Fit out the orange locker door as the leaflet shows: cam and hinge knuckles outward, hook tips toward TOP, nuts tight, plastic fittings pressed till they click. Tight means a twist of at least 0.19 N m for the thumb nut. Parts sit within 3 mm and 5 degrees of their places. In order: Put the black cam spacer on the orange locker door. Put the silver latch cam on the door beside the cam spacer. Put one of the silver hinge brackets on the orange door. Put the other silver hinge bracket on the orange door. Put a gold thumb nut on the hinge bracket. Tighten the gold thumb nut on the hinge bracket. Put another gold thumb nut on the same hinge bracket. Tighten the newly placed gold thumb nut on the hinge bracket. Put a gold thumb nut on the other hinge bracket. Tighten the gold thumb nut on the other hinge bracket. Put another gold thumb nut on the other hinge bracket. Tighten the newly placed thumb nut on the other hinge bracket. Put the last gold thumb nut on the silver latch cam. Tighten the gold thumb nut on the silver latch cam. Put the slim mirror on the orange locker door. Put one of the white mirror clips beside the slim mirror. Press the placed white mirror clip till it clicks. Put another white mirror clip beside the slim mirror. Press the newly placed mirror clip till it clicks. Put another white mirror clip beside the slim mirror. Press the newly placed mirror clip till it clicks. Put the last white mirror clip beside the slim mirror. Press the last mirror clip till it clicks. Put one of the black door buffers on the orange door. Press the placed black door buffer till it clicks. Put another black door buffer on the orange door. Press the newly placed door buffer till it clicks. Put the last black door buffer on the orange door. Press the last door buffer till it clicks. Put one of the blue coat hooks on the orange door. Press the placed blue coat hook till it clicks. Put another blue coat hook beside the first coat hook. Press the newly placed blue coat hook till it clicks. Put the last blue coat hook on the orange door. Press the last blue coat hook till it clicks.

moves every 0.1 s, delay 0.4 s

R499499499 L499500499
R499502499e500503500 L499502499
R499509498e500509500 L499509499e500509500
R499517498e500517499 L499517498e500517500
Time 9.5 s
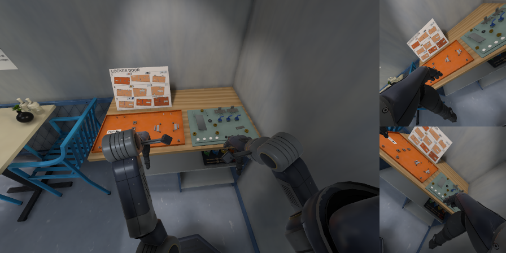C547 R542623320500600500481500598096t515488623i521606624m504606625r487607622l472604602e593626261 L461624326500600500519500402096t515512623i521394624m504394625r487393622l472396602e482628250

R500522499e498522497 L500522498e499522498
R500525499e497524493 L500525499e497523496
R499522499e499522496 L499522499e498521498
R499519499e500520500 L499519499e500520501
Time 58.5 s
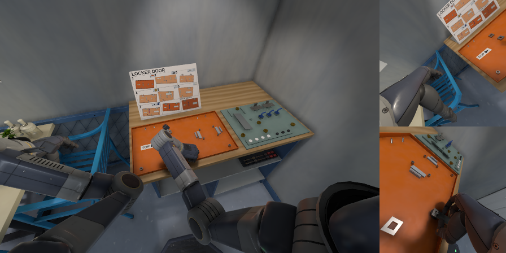C547 R502667345500600500596500528008t518531607i518561608m506545563r490543556l478542551e515627270 L396615313499600500519500402096t515512623i521394624m504394625r487393622l472396602e453615285

Rt500501499i500499499
R501500500t500499500i500501500
Rt500497500i500503500
Rt500495501i500504500
Rt499494500i499507500m500499502r500499502l500499501
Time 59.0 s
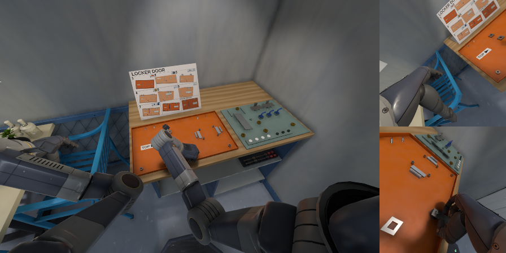C547 R502667345500600500596500528008t518531607i518561608m506545563r490543556l478542551e515627270 L396615313499600500519500402096t515512623i521394624m504394625r487393622l472396602e453615285

Rt499497499m500498506r500499504l500498504
Ri499503500m500498507l500499503
R501498499m500499507r500499506l501499505
R501494499t500501500m500500506
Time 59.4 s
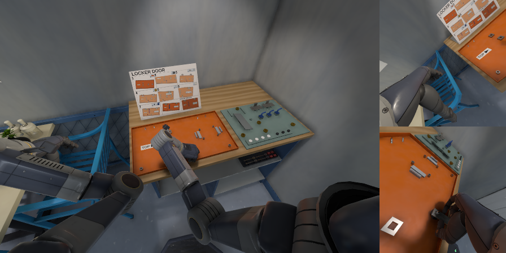C547 R502667345500600500596500528012t518528608i518564608m506545563r490543556l478542551e515627270 L396615313499600500519500402096t515512623i521394624m504394625r487393622l472396602e453615285

R501487498r500499505l500500503
R501476499r500500502l500500502
R503466499r500500502
R507458498500499500500l501500501e492494504
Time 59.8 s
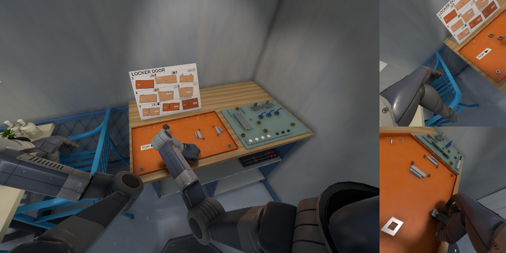C547 R502667345500600500596500528016t517525607i517569608m506543570r490541561l478540555e515627270 L396615313499600500519500402096t515512623i521394624m504394625r487393622l472396602e453615285

R515460497500498500500l501500501e490494497
R529475495500496500500e495501487
R539489494500494500500e501506482
R539495494500494500500e504507483
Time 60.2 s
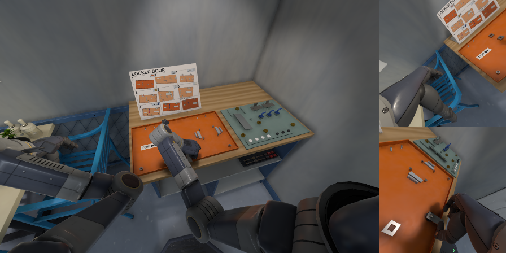C547 R503654345500600500596500528016t517525607i517569608m506543574r490540566l478540559e513625271 L396615313499600500519500402096t515512623i521394624m504394625r487393622l472396602e453615285

R533497495500495499500e507507489
R527498496500496499500
R519499497
R512499497500499500500
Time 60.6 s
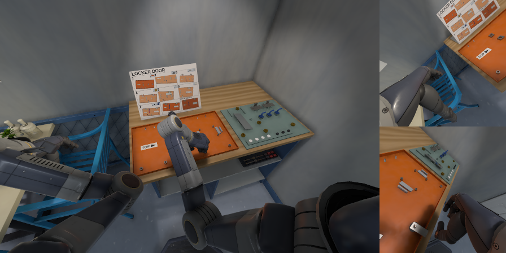C547 R516645343499600500594501535016t517526607i517569608m506543574r490540566l479540559e513627265 L396615313500600500519500402096t515512623i521394624m504394625r487393622l472396602e453615285

R507499498500499500500
hold
hold
R501500499
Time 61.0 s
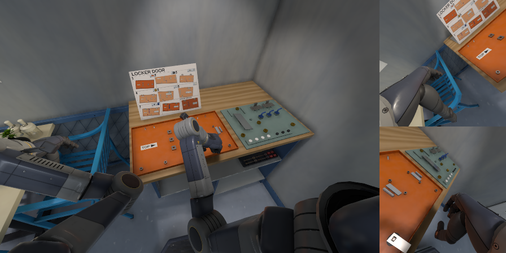C547 R526644342500600500592500539016t517526607i517569608m506543574r490540566l479540559e516629263 L396615313499600500519500402096t515512623i521394624m504394625r487393622l472396602e453615285

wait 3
Rt500498502i500502504m500500503
Rt501491511i500512513m499503518
Rt502477517i501526517m498518539
Rt498468513i504528511m499551545
Rt499473505i505520503m501554532
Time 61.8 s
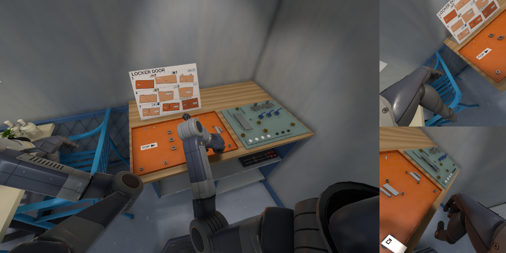C547 R527644342500600500592500540016t517526607i517569608m506543574r490540566l479540559e517630263 L396615313499600500519500402096t515512623i521394624m504394625r487393622l472396602e453615285

Rt497485499i506511499m502542510
Rm501520500
hold
hold
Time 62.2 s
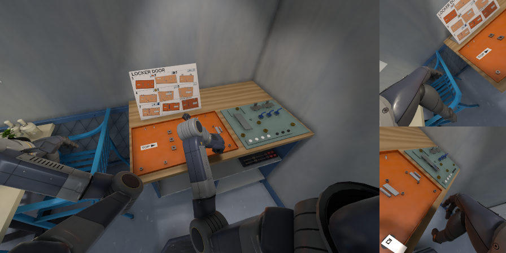C547 R527644342500600500592500540061t518503624i518595626m504563615r490540566l479540559e517630263 L396615313499600500519500402096t515512623i521394624m504394625r487393622l472396602e453615285

hold
hold
hold
hold
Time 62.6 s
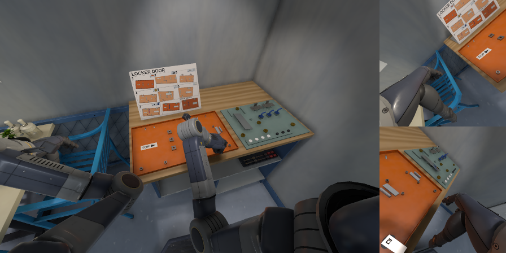C547 R527644342500600500592500540096t516488623i524604625m506606625r490540566l479540559e517630263 L396615313499600500519500402096t515512623i521394624m504394625r487393622l472396602e453615285

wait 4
B500499501
B501495507
B503487519
B506478532
B509470543
B511464552
B512458560
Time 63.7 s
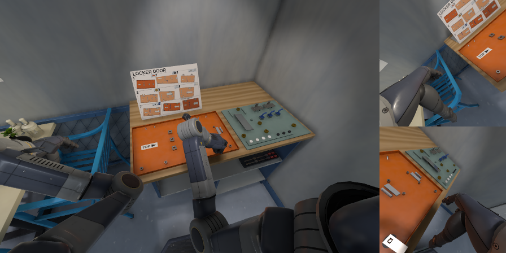C547 R527644342500600500592500540096t515488623i524604625m506607625r490540566l479540559e517630263 L396615314500600500519500402096t515512623i521394624m504394625r487393622l472396602e454615286

B514454567
B515451572
B516450574
B516450574
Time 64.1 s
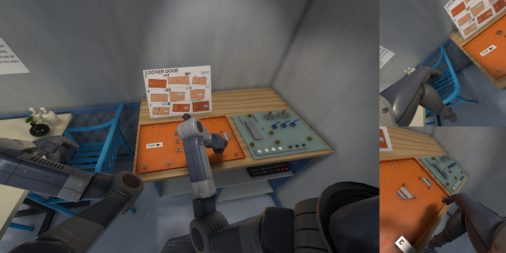C547 R527644342500600500592500540096t515488623i524604625m506607625r490540566l479540559e516630262 L397615314499600500519500402096t515512623i521394624m504394625r487393622l472396602e453615286

B515451572
B514454568
B513458562
B511463553
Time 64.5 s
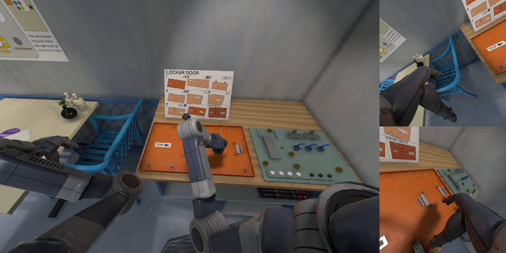C547 R527644342500600500592500540096t515488623i524604625m506607625r490540566l479540559e515629262 L396615314499600500519500402096t515512623i521394624m504394625r487393622l472396602e452615286

B508470544
B506478533
B504486521
B501494509
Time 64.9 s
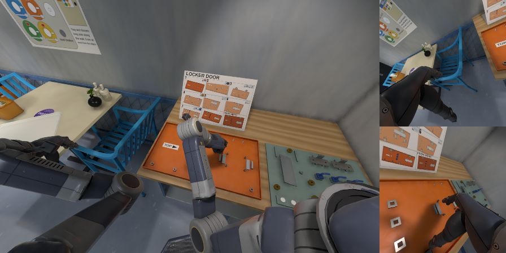C547 R527644342500600500592500540096t515488623i524604625m506607625r490540566l479540559e515629262 L396615313499600500519500402096t515512623i521394624m504394625r487393622l472396602e452615285

hold
hold
hold
hold
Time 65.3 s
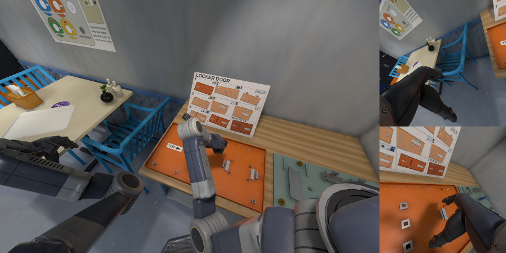C547 R527644342500600500592500540096t515488623i524604625m506607625r490540566l479540559e516629262 L396615313499600500519500402096t515512623i521394624m504394625r487393622l472396602e453615285

hold
R502499499t500502501i500499500m500499500
R506497498t500514502i500491501m500490500
R512495497500499500500t500516501i500489500m500488500
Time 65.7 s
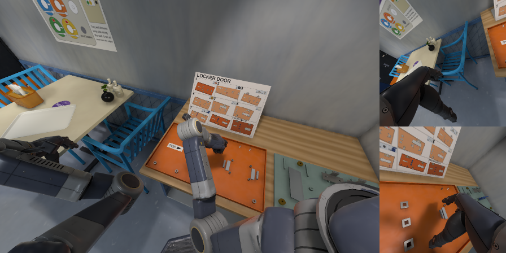C547 R527644342500600500592500540096t515488623i524604625m506607625r490540566l479540559e517630263 L396615313500600500519500402096t515512623i521394624m504394625r487393622l472396602e454615286

R523491496m500488500
R535487495500498500500t500509500m500488500
R548487494500495500500t500513500i500493499m500488500
R557489493500493500500t500515500i500489500m500488500
